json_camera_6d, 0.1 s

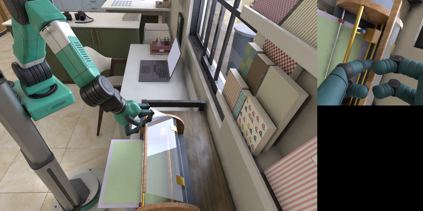R -55 74 716, 49 46 74, 75 -65 -9, 0, tips 0 -2 147, 18 11 108, -18 11 108, -18 -11 109. Camera 746, 3 -75 -66
{"arm": {"position": [-0.055, 0.074, 0.716], "rotation": [-0.445, -0.601, 0.664, 0.751, -0.654, -0.089], "gripper": 0.000, "thumb": [0.000, -0.002, 0.147], "index": [0.018, 0.011, 0.108], "middle": [-0.018, 0.011, 0.108], "ring": [-0.018, -0.011, 0.109]}}

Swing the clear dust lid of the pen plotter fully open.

{"arm": {"position": [-0.026, 0.046, 0.692], "rotation": [-0.446, -0.600, 0.664, 0.751, -0.655, -0.087], "gripper": 0.000, "thumb": [0.000, 0.001, 0.146], "index": [0.018, 0.012, 0.108], "middle": [-0.018, 0.011, 0.108], "ring": [-0.018, -0.012, 0.109]}}
